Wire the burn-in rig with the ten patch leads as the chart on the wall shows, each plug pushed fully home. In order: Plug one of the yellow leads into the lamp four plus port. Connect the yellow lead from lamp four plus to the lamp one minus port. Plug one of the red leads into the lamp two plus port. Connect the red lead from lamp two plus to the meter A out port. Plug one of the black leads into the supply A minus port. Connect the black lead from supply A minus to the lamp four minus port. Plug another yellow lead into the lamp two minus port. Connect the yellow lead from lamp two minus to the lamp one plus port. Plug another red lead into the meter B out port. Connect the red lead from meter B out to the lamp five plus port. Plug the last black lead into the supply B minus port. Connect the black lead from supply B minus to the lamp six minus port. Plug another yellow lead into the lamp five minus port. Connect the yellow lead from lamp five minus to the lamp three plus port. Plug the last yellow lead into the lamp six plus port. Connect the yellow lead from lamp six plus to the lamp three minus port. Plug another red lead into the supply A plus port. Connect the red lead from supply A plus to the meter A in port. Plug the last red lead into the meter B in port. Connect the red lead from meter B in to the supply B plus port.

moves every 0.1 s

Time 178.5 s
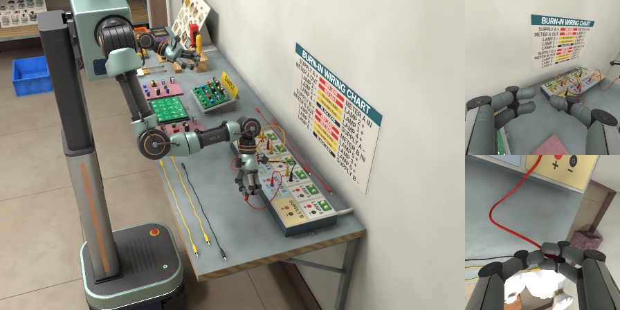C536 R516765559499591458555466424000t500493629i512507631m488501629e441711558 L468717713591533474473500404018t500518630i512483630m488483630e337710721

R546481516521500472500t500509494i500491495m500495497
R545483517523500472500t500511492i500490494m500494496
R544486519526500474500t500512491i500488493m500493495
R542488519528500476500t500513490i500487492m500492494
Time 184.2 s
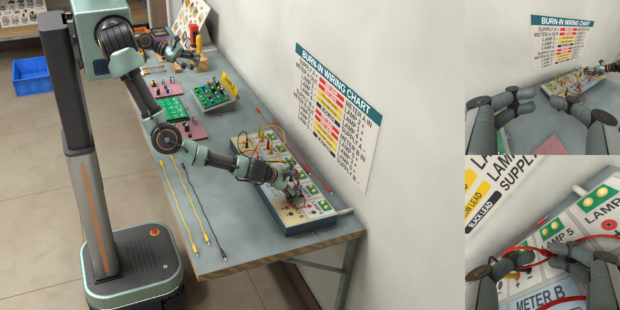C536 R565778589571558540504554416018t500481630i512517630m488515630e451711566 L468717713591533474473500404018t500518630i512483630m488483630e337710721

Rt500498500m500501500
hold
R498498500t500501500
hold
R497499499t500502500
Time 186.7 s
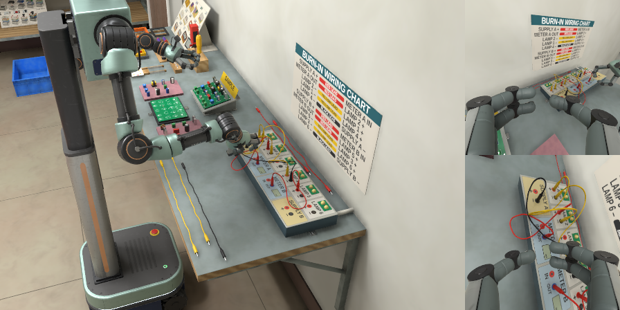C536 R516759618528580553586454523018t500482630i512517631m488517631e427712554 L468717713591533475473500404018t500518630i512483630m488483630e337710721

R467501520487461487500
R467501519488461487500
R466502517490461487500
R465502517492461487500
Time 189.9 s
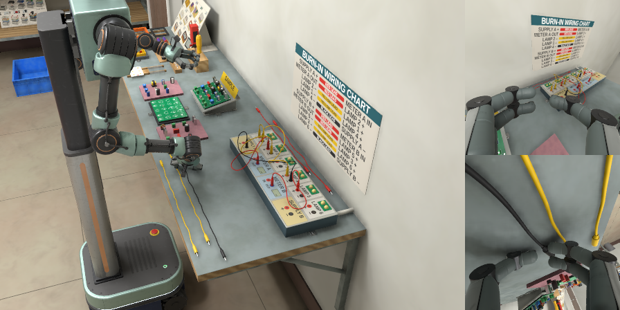C536 R457796639482581555404474507012t500485629i512515631m488514631e397720582 L468717713591533474473500404018t500518630i512483630m488483630e337710721

Rt500504501i500495500m500495500
Ri500495500m500495500
Rt500504500i500495500m500495500
Rt500504500i500495500m500495500
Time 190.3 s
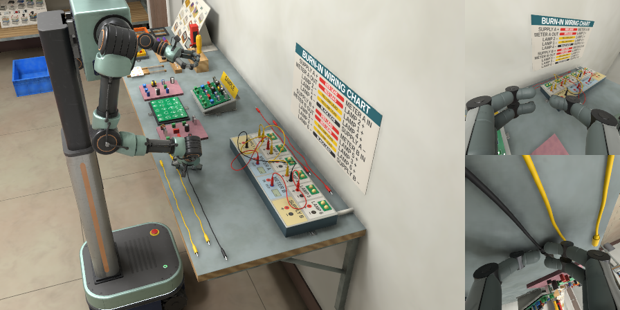C536 R456796639482581555404474507004t500488630i512510630m488509631e397720582 L468717713591533474473500404018t500518630i512483630m488483630e337710721

Rt500504500i500495500m500495500
Rt500499500i500500501m500499500
Rt500505496i500496498m500497497
Rt500511492i500492496m500493495
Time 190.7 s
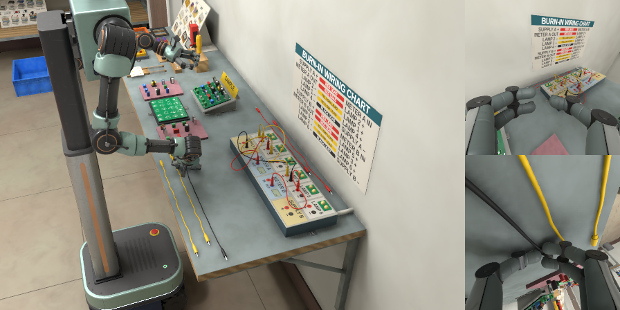C536 R456796639481581555404473507000t500490629i512508630m488505630e398720582 L468717713591533474473500404018t500518630i512483630m488483630e337710721

Rt500515489i500488493m500489492
R499501499i500487494m500491495
R499496498t500512492i500487494m500492496
R500490498
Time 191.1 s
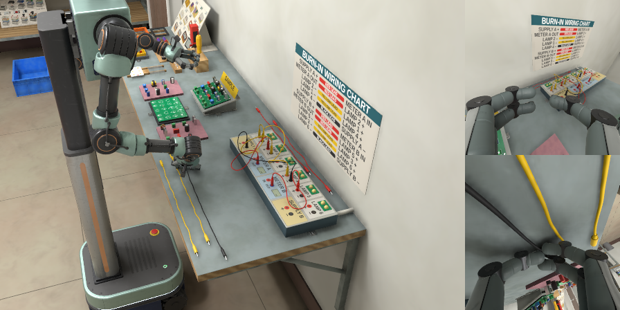C536 R456796639481581555404472507000t500494627i512507629m488500627e397720582 L468717713591533474473500404018t500518630i512483630m488483630e337710721

R500483499t500511493i500488495m500494497
R500479500t500508495i500490496m500496498
R499479500t500505497i500493498m500499500
R499481500
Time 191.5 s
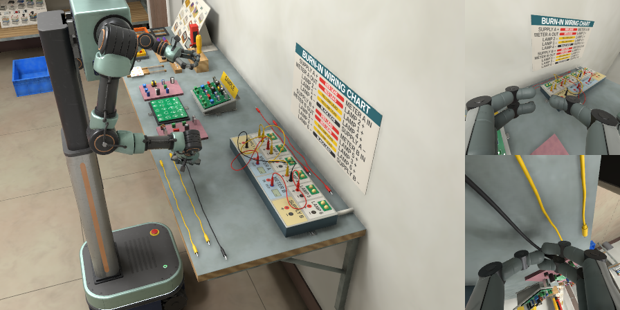C536 R456789639481581555404473507000t500494629i512507630m488500628e395719580 L468717713591533474473500404018t500518630i512483630m488483630e337710721

R499489500t500506496m500498499
Ri500492497
hold
hold
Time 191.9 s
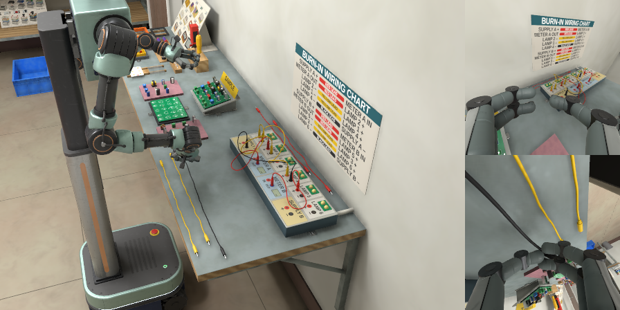C536 R456786639480581555404472507000t500493629i512507631m488501629e395719580 L468717713591533474473500404018t500518630i512483630m488483630e337710721

hold
hold
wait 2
R503487498
R506473495
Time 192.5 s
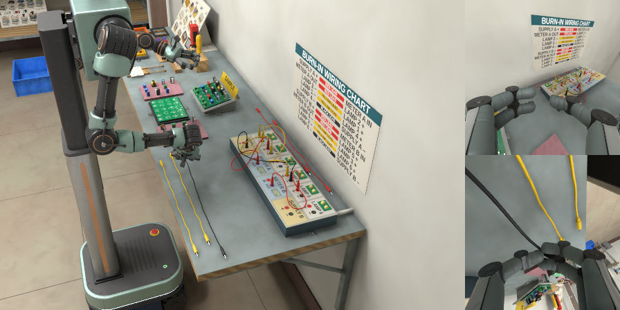C536 R456784639480581555404472507000t500493629i512507631m488501629e395719579 L468717713591533474473500404018t500518630i512483630m488483630e337710721

R514464488
R521460480499500499500
R530461474494502496500t500509494i500491495m500496497
R534466470489503493500t500510493i500490494m500494497
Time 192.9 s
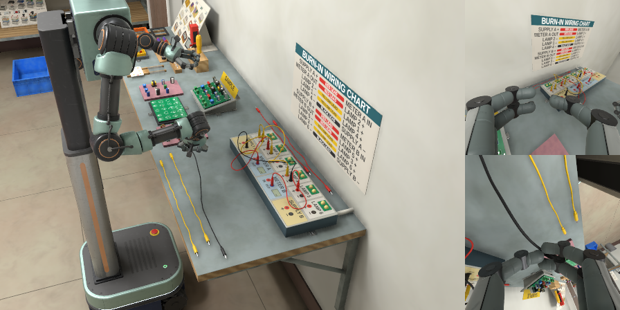C536 R466767630485585551403477510000t500493629i512507631m488500629e402718568 L468717713591533474473500404018t500518630i512483630m488483630e337710721

R538470468485504490500i500490495m500495497
R539473467482504488500m500495497
R539477467481504488500t500512492i500488494m500494496
R540480467480504488500t500513491i500487493m500493495
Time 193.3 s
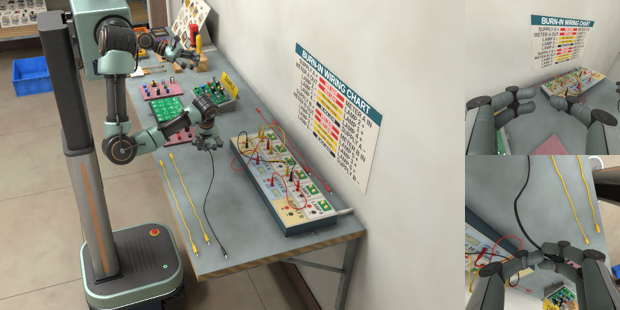C536 R483757615502596528402496519000t500494629i512507631m488500629e414716559 L468717713591533474473500404018t500518630i512483630m488483630e337710721

R541483466479503487500t500514489i500486491m500491494
R542485466478503487500t500515488i500485491
R542488466477502488500
R543489465476502488500
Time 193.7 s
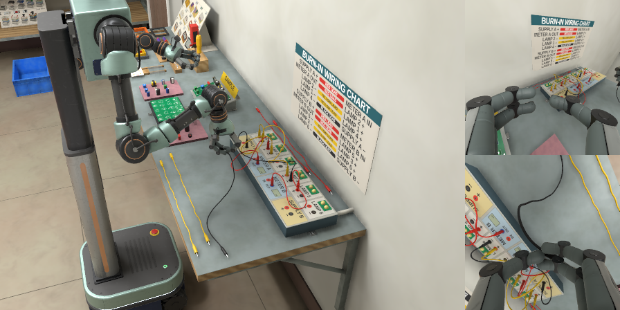C536 R502751600519598497404520520000t500494629i512507631m488499628e424717563 L468717713591533475473500404018t500518630i512483630m488483630e337710721

R542492465476501488500
R543494465475499487500
R543496465476497488500
R543498465476496488500
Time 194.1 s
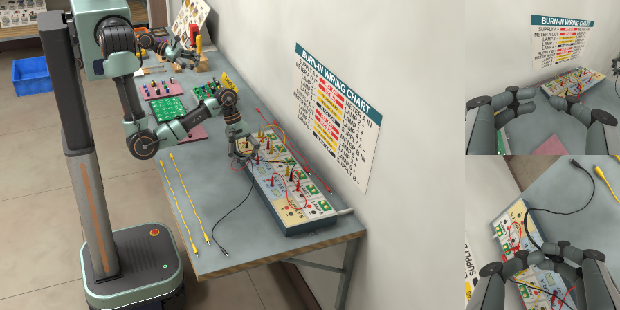C536 R520748584535587466409540509000t500494629i512507631m488499628e430719571 L468717713591533474473500404018t500518630i512483630m488483630e337710721

R544501465476494487500
R544505465476491487500
R543509465477488487500
R542513466479485486500
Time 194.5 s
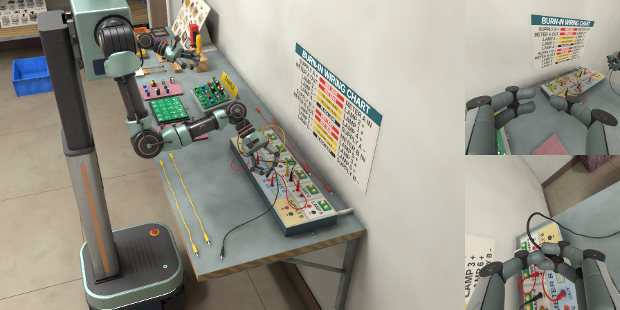C536 R540750569555564446418555482000t500494629i512507631m488499628e433719573 L468717713591533474473500404018t500518630i512483630m488483630e337710721

R541520467480483483500
R537527470483481483500
R527534479488484487500
R517536487493489491500
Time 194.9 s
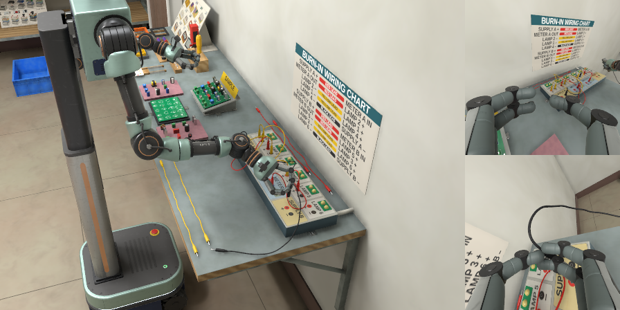C536 R555760558577539450438563453000t500494629i512507631m488499628e434718569 L468717713591533474473500404018t500518630i512483630m488483630e337710721

R508534495496493495500
R503527499
R499516501
Rt500512491i500487493m500494496
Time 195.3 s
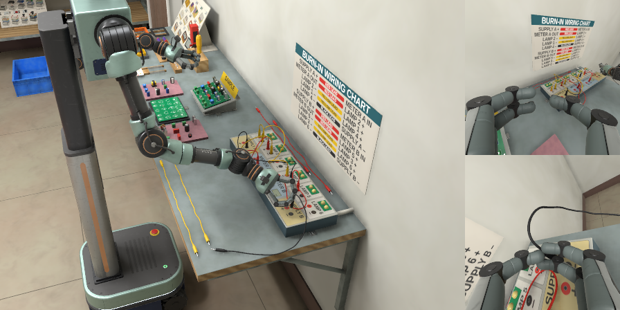C536 R557769557580535452442563449000t500494629i512507631m488499628e437718572 L468717713591533474473500404018t500518630i512483630m488483630e337710721

Rt500509494i500490495m500497498
Rt500507495i500492496m500498499
hold
hold
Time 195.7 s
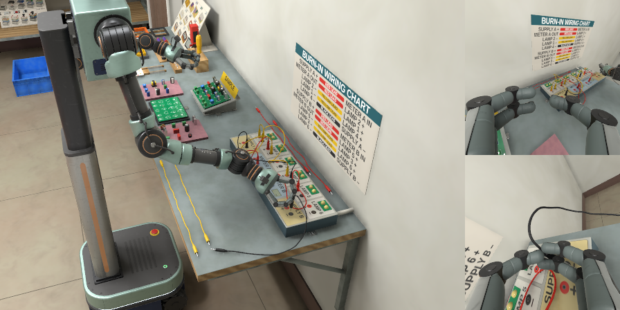C536 R556770557580536452442563449000t500494630i512507631m488499629e437718572 L468717713591533474473500404018t500518630i512483630m488483630e337710721

R500502500499500498500
R501505500498500497500
R500507500498500498500
R499506500
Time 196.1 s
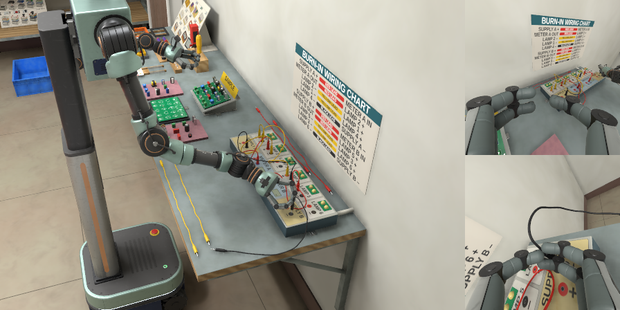C536 R557772557581532451443563447000t500494630i512507631m488499629e439718574 L468717713591533474473500404018t500518630i512483630m488483630e337710721

R499506500
R499506500
R499506500
R498506500t500508494i500491495m500497497
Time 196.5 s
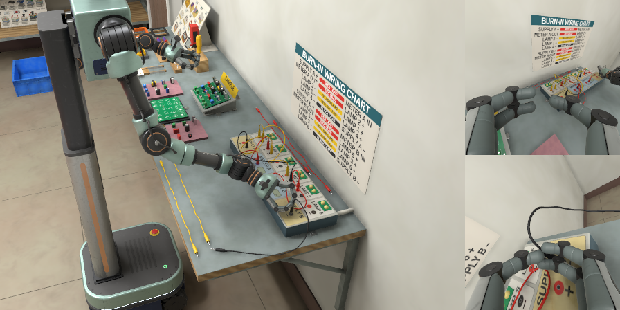C536 R557775557581532451443563447000t500493630i512507631m488499629e440718575 L468717713591533474473500404018t500518630i512483630m488483630e337710721

R499504500t500510493i500490494m500495497
Rt500512492i500488494m500494496
Rt500513490i500487492m500493495
Rt500514489i500486491m500492494
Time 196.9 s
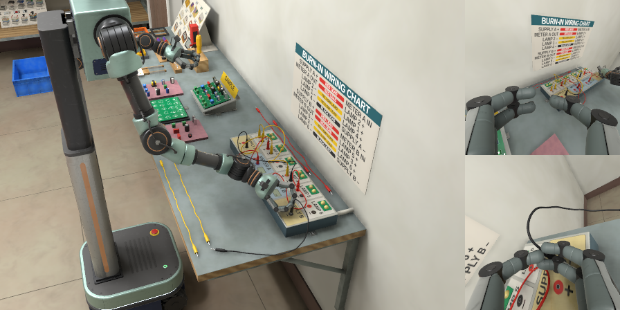C536 R557775557581532451443563447000t500493630i512506631m488499629e440718576 L468717713591533474473500404018t500518630i512483630m488483630e337710721

R499502499501500501500t500516488i500485491m500491494
R498502499504500507500
R498503499507500513500m500492494
R498502499510500516500
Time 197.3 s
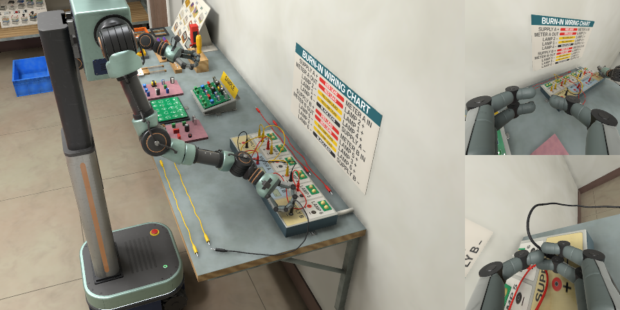C536 R557776557577545454436560451000t500494630i512506631m488498629e440718574 L468717713591533474473500404018t500518630i512483630m488483630e337710721

R497502499511500517500t500512491i500488493m500495496
R496504500507500513500t500509494i500491495m500498498
R496508500503500506500t500510493i500490495m500497497
R495511499t500512492i500489494m500495496
